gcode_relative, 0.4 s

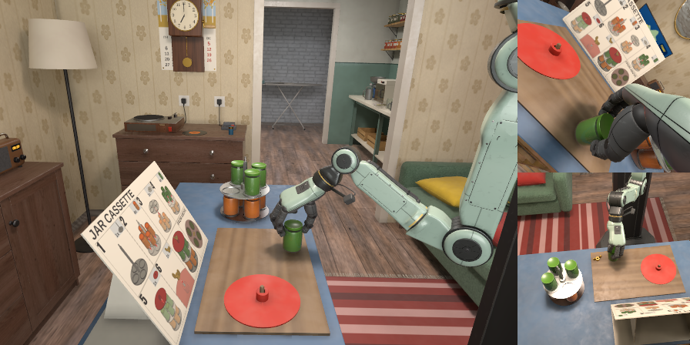R 489 -190 78, 3 -26 -97, 99 11 0, 49, tips 20 21 148, 31 90 150, 8 89 150, -13 48 76. Base. Camera 599 692 563, 0 -94 -33, -100 -1 2

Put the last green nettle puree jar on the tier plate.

G91 G1 X25.9 Y-5.0 Z38.2 A-0.1 B0.0 C-1.5 S34.5
M100 (thumb) 0.1 1.7 -0.7
M100 (index) 0.1 -2.9 -0.7
M100 (middle) 0.1 -2.8 -0.5
M100 (ring) 0.0 0.6 -4.2
